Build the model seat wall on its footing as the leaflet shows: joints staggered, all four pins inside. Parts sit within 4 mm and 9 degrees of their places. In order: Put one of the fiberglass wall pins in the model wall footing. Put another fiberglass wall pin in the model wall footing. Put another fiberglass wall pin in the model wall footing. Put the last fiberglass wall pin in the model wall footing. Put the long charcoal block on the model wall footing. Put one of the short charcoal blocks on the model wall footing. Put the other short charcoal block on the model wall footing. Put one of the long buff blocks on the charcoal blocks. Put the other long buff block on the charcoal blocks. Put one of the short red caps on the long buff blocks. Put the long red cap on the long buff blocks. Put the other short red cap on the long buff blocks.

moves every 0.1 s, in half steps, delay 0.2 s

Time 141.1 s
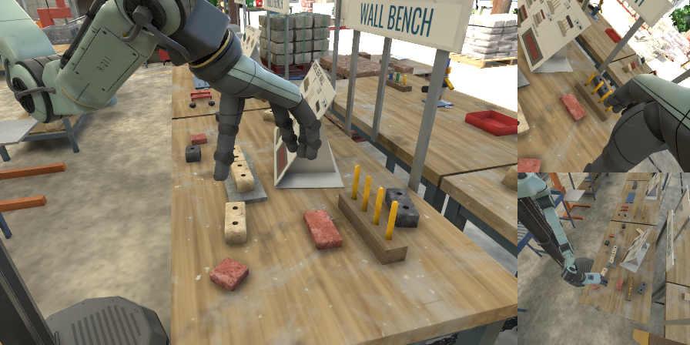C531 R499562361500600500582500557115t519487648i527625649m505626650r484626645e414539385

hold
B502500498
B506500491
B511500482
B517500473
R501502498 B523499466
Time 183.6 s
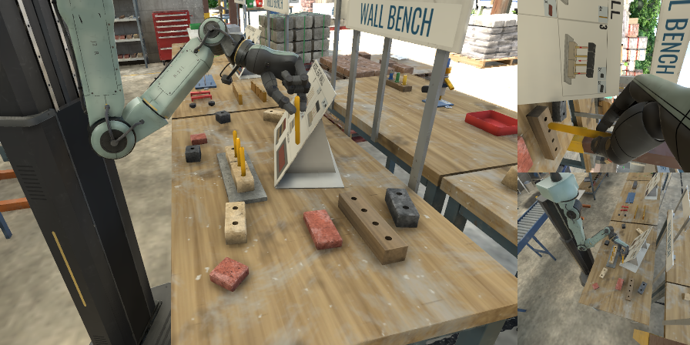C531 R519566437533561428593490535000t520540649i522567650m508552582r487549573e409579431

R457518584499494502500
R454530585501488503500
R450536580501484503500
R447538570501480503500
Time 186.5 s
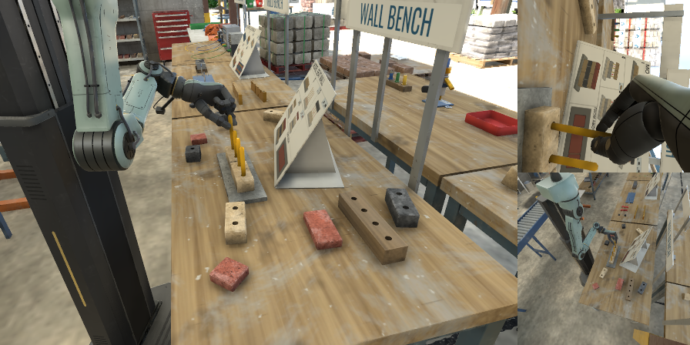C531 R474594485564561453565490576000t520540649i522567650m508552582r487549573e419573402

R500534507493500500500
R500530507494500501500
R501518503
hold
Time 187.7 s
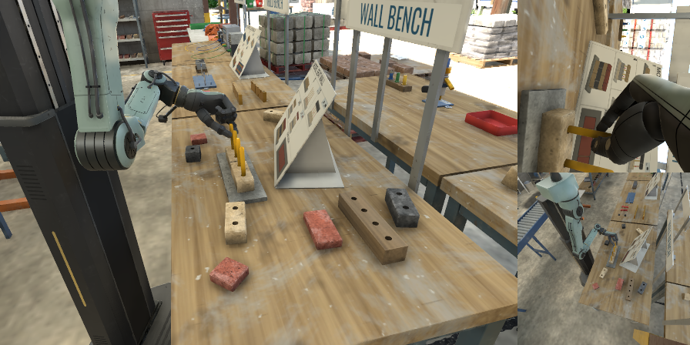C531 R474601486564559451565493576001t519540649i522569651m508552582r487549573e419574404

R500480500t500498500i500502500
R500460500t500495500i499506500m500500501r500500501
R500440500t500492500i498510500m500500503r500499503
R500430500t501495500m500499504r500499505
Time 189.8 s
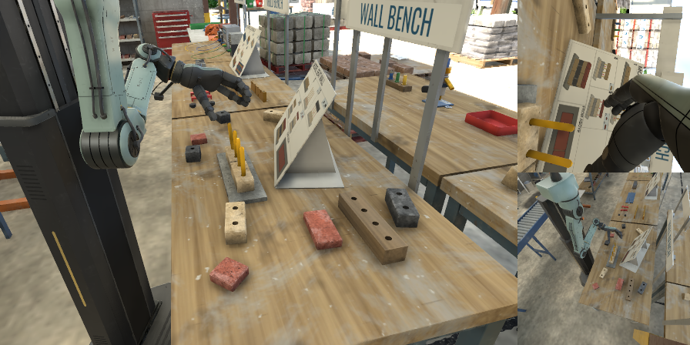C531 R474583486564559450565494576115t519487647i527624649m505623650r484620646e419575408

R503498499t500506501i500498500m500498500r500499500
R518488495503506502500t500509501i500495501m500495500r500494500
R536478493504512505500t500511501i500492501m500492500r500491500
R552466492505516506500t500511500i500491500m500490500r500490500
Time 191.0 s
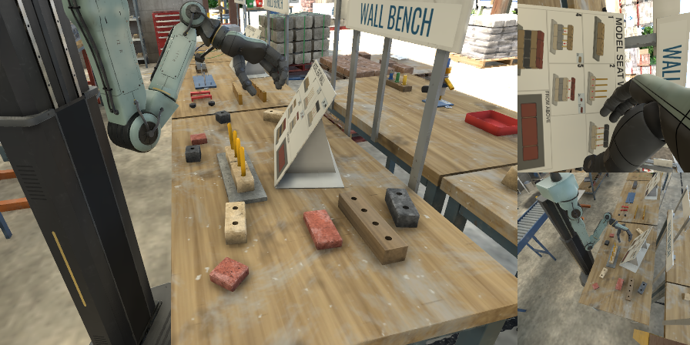C531 R504565480538573444586495551068t520515649i527602650m505603650r484602646e421579438

R598446485509520504500t500500499i500500499m500499500r499500500
R598448485508516503500t500497500i500501500m500500501r500499500
R597456475509512504500m500501500
R595466461514508505500r500499500
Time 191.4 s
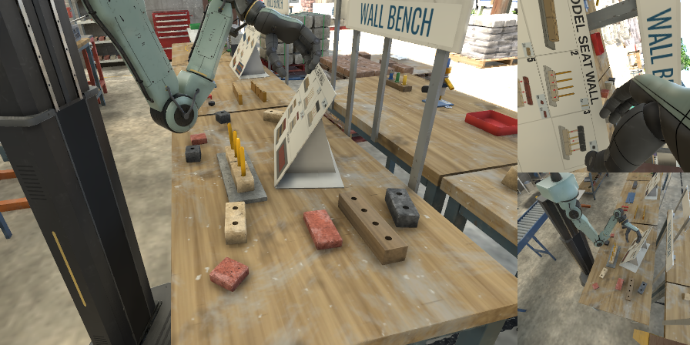C531 R524553476524580445593496535063t520517648i527599649m505600650r484601646e441575457

R585482444520506506500t500499500
R572498430524504507500
R562506424527502506500
R559510421527502506500
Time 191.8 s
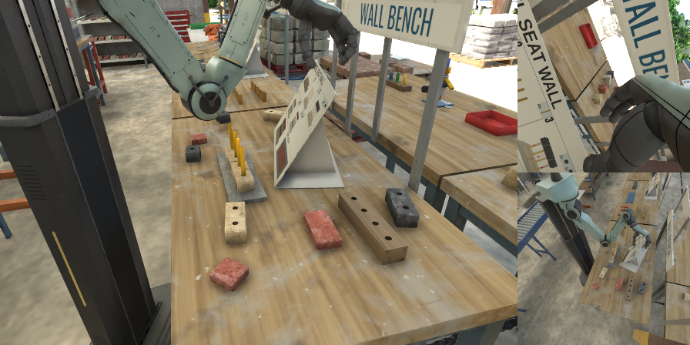C531 R544548466516587453596497529068t520513649i527600650m505600650r484600646e461567459

R557516420529502508500
R558524419530504509500
R558534419532506510500
R553544422533506508500
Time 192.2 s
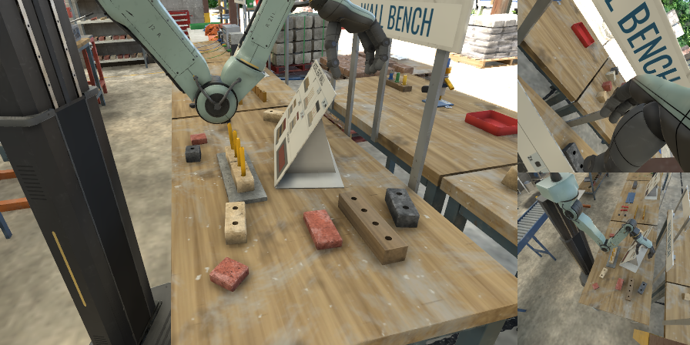C531 R556551450510596473596498527068t520513649i527600650m505600649r484600646e471565446

R549554429534508507500
R542562439533512505500
R535570446530514506500
R530578453530514506500
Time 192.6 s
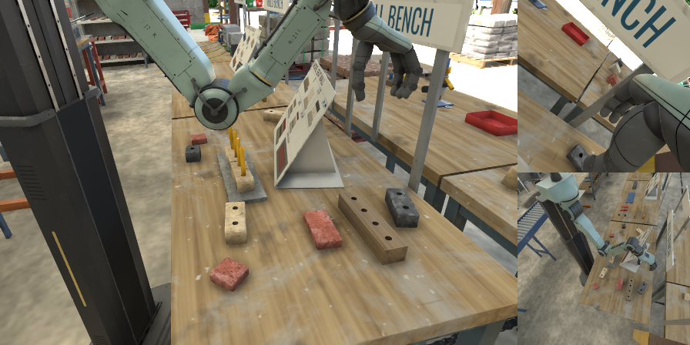C531 R567562434502600497598499521068t520513649i527600650m505600649r484600646e475563432

R527582458531514504500
R523586460530514502500
R522588461530516502500
R522588461530516502500
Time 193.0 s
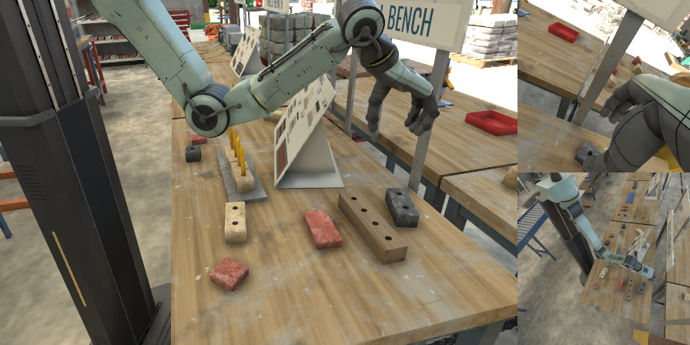C531 R574578425498598520599500510068t520513649i527600650m505600649r484600646e472564424

R522588461529516500500
R520588463529514500500
R518580466526514501500
R515560474520512499500
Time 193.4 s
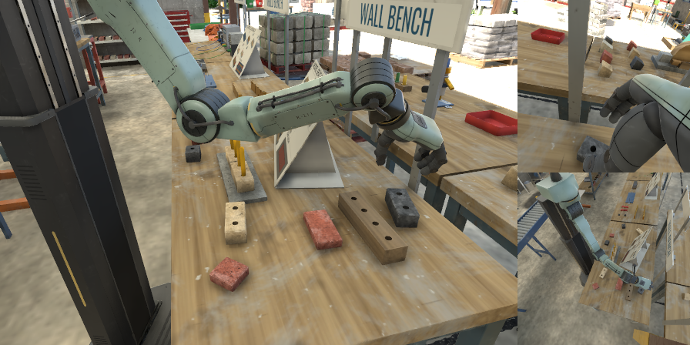C531 R579596417500590543600500499068t520513649i527600650m505600649r484600646e469564418

R509540484511508498500
R503522495
R500508500500502500500
hold
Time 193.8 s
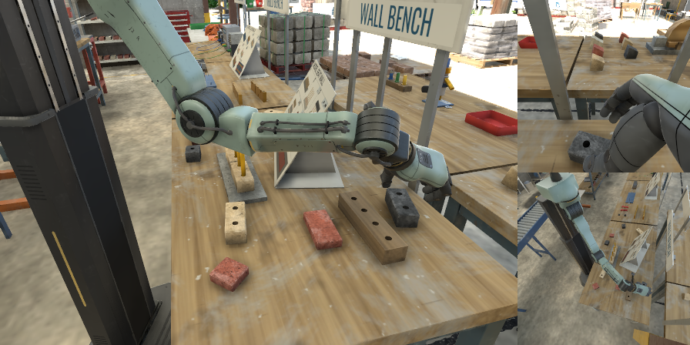C531 R581608412504584554600501492068t520513649i527600650m505600649r484600646e470563414

hold
R499516502
R499532502t500502500i500498500m500499500r500498500
R499544502501500498500t500501500i500499500m500500501r500496500
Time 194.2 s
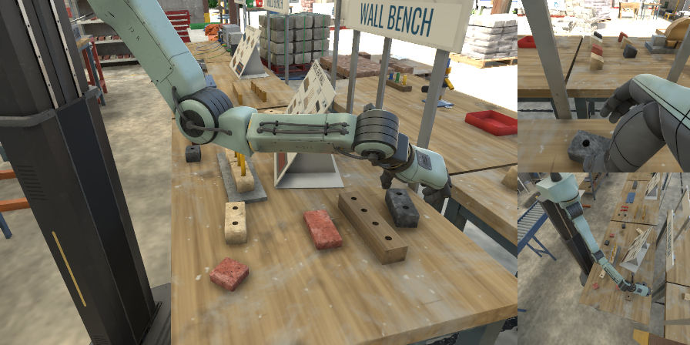C531 R582608412504584554600500492068t520513649i527600650m505600649r484600646e470563414

R500546500t500505500i500498500m500499500r500495500
R500540500t500501500m500499500r500499500
R500530500t500504500i500495500m500495500r500497500
R500518500t500504500i500495500m500495500r500495500
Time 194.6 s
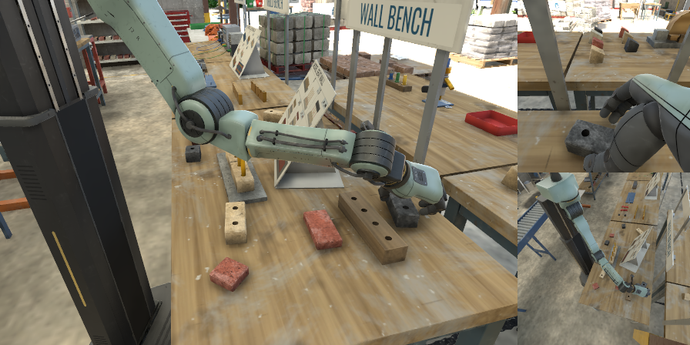C531 R581618412505584555600500492064t520515649i527598650m505599650r484596646e470563414

Rt500504500i500495500m500495500
Rt500504500i500495500m500495500r500495500
Rt500504500i500495500m500495500r500494500
Rt500504500i500495500m500495500r500494500
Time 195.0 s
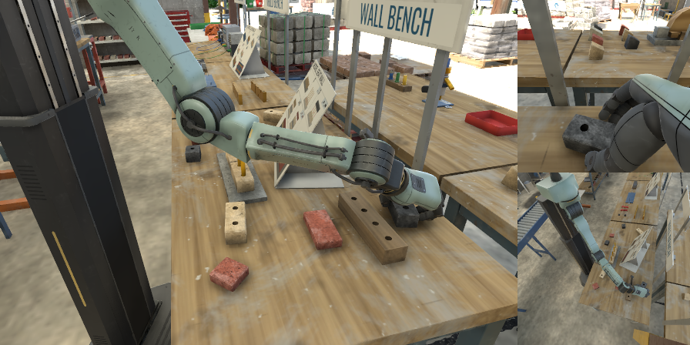C531 R582621412505584555600500492054t520519649i527592650m505594650r484592646e470563413

Rt500504500i500495500m500495500r500494500
Rt500499500i500495500m500495500r500494500
Ri501500500m500495500r500499499
Rt500507499i500497499m500500499r500498499
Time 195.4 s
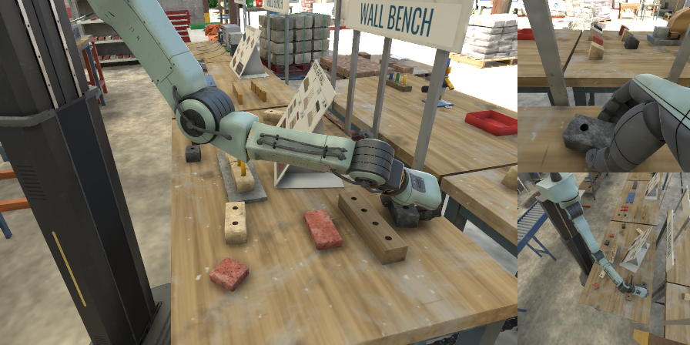C531 R582621412505584554600499492046t520522649i527587650m505587650r484586646e470563413

Rt500516497i500494498m500500499
R499498502t501522496i500490498m500497499
R499482502i500490498
R498464506500498500500i500489498m500495499
R491448523500494500500r500497499
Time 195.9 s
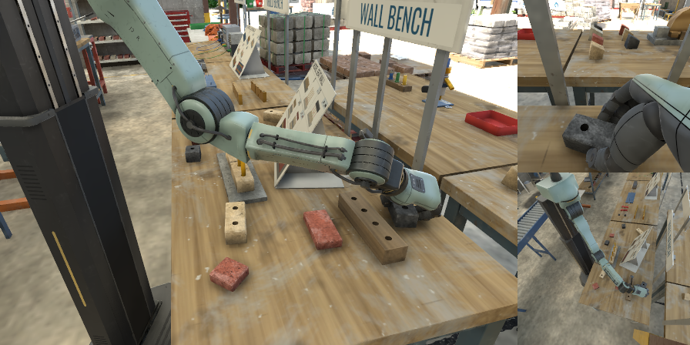C531 R581621412505584554600500492043t520524648i527586650m505586649r484586645e470563414

R479440544500488500500
R473442564500484500500
R470450576500482500500
R468456582500480500500
